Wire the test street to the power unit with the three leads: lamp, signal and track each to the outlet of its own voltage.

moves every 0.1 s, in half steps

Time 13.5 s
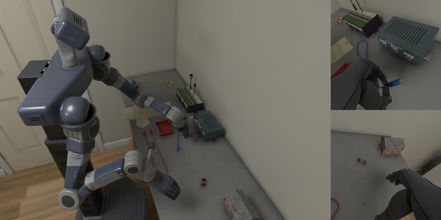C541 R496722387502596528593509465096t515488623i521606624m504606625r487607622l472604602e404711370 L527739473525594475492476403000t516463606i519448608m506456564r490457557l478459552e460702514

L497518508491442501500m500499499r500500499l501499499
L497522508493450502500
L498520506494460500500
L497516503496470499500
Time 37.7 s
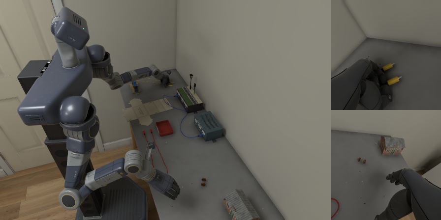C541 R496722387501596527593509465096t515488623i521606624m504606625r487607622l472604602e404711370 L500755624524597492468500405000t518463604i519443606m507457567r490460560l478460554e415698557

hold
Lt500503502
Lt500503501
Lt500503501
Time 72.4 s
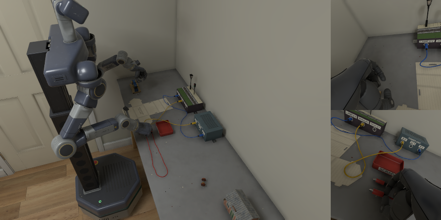C541 R465748490498596527598497519000t517536606i519553608m506545563r490541556l478542551e381696420 L456719586516596478441491419010t518471606i518435607m507457575r490460566l479461560e370709601

R525456495506552492500i501495498r500502500
R539458495504560493500
R558466495503564495500t501506497i501495497r500501500
R571476494503564499500t501507497i501494496e549566585
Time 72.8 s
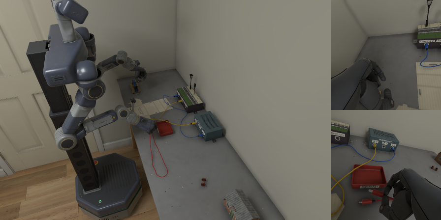C541 R476739489515595528596493473000t517536606i520552608m506545563r490543556l478542551e375704440 L456719587516596478441491419010t518471606i518435607m507457575r490460566l479461560e370709601

R578484494503564502500t501508496i501493495e585568575
R584492496502564504500t501507497i500494497
R592498496504566505500t501508496i500493496
R596504496504566508500t501507497i499494497
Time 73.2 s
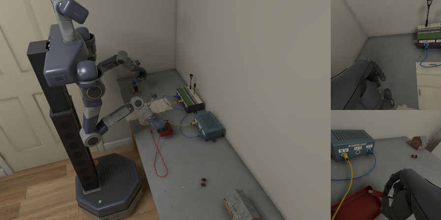C541 R496738488524595521572497430000t517537606i521552608m506545563r490543556l478542551e397717456 L456719586516596478441491419010t518471606i518435607m507457575r490460566l479461560e370709601

R598512498508564510500t501508496i500493496
R598518498511560509500t502509495i500492495
R586522497511552509500t502510495i501491494
R569524498509540508500t502511494i502490494
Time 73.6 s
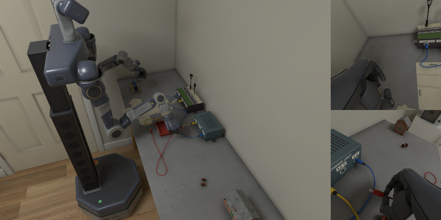C541 R517743488524596517536507407000t517537606i519552608m506545563r490543556l478542551e425718470 L456719587516596478441491419010t518471606i518435607m507457575r490460566l479461560e370709601

R549522499507528507500i502490494
R530518498507518504500
R513510499t502509495i502491495
R503502499502502501500t501506497i501494497
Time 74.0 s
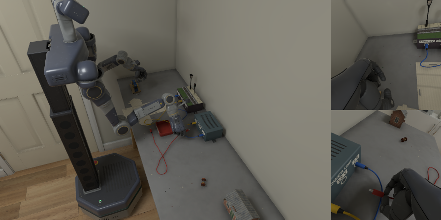C541 R523746487523596518525512404000t517537606i519552608m506545563r490543556l478542551e434716474 L456719586516596478441491419010t518471606i518435607m507457575r490460566l479461560e370709601

Rt501505497i501495497
hold
R503500499500500500500
R520502506498504506500
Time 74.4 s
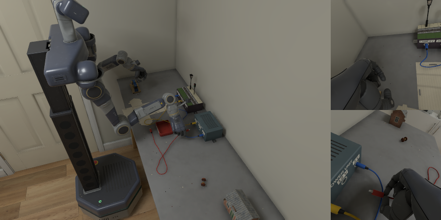C541 R524747488522596517524512404000t517536606i519552608m506545563r490543556l478542551e435716474 L456719586516596478441491419010t518471606i518435607m507457575r490460566l479461560e370709601

R538504511497508515500
R545504515497508519500t502506497
R543502514496506517500
R534500510497504508500
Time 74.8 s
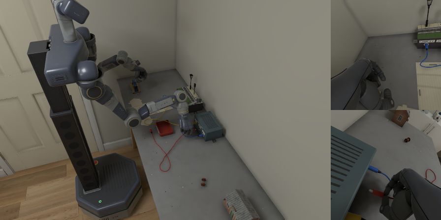C541 R533748491511598514517512402000t517536606i519552608m506545563r490543556l478542551e449708480 L456719587516596478441491419010t518471606i518435607m507457575r490460566l479461560e370709601

R524498507499502502500
R521496504
R518498505
R517500504
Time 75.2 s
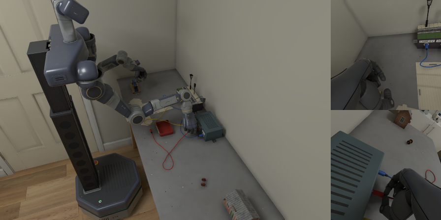C541 R538748492510599513516512402000t517536606i519552608m506545563r490543556l478542551e455704483 L456719586516596478441491419010t518471606i518435607m507457575r490460566l479461560e370709601

R514498504
hold
Rt502507497i501493496
Rt502508496
Rt503510496i502491495
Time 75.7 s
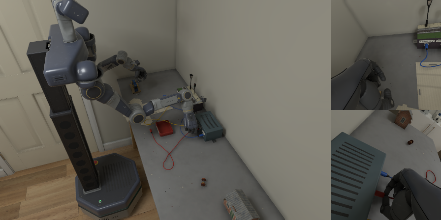C541 R538748492511599513516512402000t516537606i519552608m506545563r490543556l478542551e456703483 L456719586516596478441491419010t518471606i518435607m507457575r490460566l479461560e370709601

Rt503513493i503488492
R507496504t504520488i504482487m500500501l500500501
R509494508t505523484i505479483
R512492511l501500500
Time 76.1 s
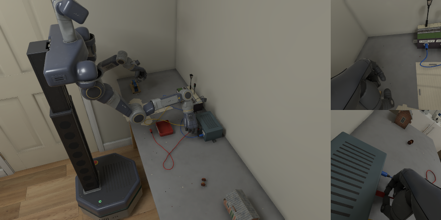C541 R539748493510599513516512402000t516538606i519552608m506545563r490543556l478542552e456703484 L456719586516596478441491419010t518471606i518435607m507457575r490460566l479461560e370709601

R517492511m500500499l501500499
R520492513
R517494511
R518492509502498497500
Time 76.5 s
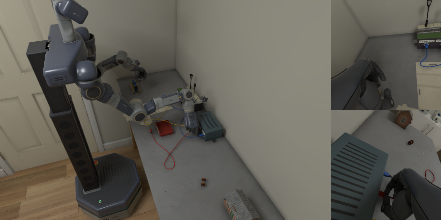C541 R540748493509599513515511402000t515539606i519552608m507545563r490543556l478542551e458701484 L455718586516596478441492419010t518471606i518435607m507457575r490460566l479461560e370709601

R519492508
hold
hold
R516494505
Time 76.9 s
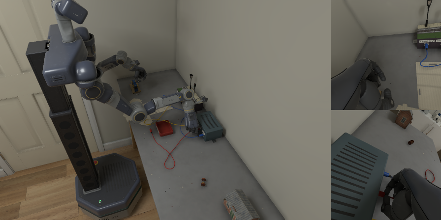C541 R540748493509599513515512402000t515539606i519552608m507545563r490543556l478542551e458701484 L455718586516596478441492419010t518471606i518435607m507457575r490460566l479461560e370709601

R503496502t506524482i506477481
R492498497l499500500
R489498498t505517488i504484487m500500502r500499502l500499501
R489498498t503503496i501500496m500499507r500497504l501498505
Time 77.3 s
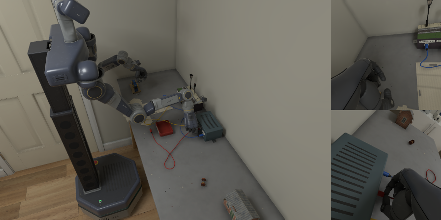C541 R539748493511598514516512402000t516538607i519552608m507544564r490542557l478541551e456703484 L456719587516596478442491419010t518471606i518435607m507457575r490460566l479461560e370709601

Rt502492501i499511500m500497508r500498508l501499505
Rt501490500i498513500m500499508r500499507l501498507
Rt500489501i498513501m500501506
Rt500495500i499505500r500500502
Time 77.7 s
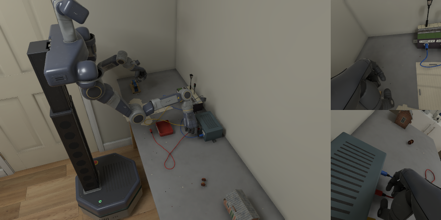C541 R538748493511598514516512402012t518528606i517566607m507543573r490540565l479539559e456704483 L456719587516596478441491419010t518471606i518435607m507457575r490460566l479461560e370709601

Rt500499500r500500501l500500501
Rt500502500i500498501r500500501
hold
R498496499i500499500
hold
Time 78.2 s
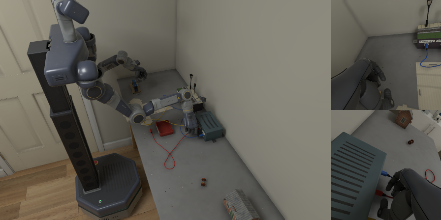C541 R538748493511598514516512402010t518529606i517565608m507544574r490540566l479539559e456704483 L456719587516596478441491419010t518471606i518435607m507457575r490460566l479461560e370709601

hold
hold
R498492499
R498484499
R497476498
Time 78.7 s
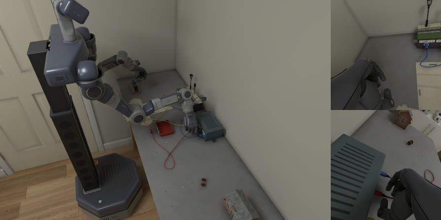C541 R538746493511598514516512402010t518530606i518565608m507544574r490540566l479539559e456703483 L456719586516596478441491419010t518471606i518435607m507457575r490460566l479461560e370709601

R491474496500498500500
R475470491497482501500
R458466487496466502500
R441466480496454502500
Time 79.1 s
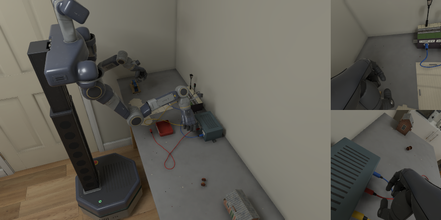C541 R533739492508599514529511405010t518530606i518565608m507544574r490540566l479539559e451707481 L456719587516596478441491419010t518471606i518435607m507457575r490460566l479461560e370709601

R432470476496444499500
R427478473497442498500
R426482470498442496500
R425488472498442496500
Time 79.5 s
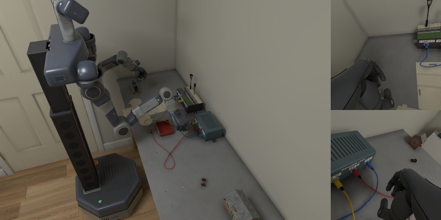C541 R518734486504599514567508426010t518530606i518565608m507544574r490540566l479539559e433717471 L456719586516596478441491419010t518471606i518435607m507457575r490460566l479461560e370709601

R426496470498442496500
R426502470501442496500
R426506470503442495500
R428510471503442495500
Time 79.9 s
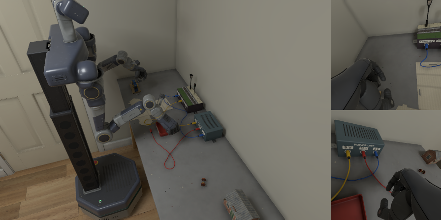C541 R501734480501599515592505462010t518530606i518565608m507544574r490540566l479539559e409719464 L456719586516596478441491419010t518471606i518435607m507457575r490460566l479461560e370709601

R429516472502442497500
R433522477502442497500
R438526481503444495500
R449528486502450497500
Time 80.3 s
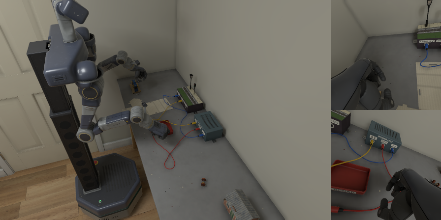C541 R487739475497599517600502504010t518530606i518565608m507544574r490540566l479539559e390716463 L456719586516596478441491419010t518471606i518435607m507457575r490460566l479461560e370709601

R462528492502458497500
R476524496501470498500
R484518499501480498500
R490510501501488498500
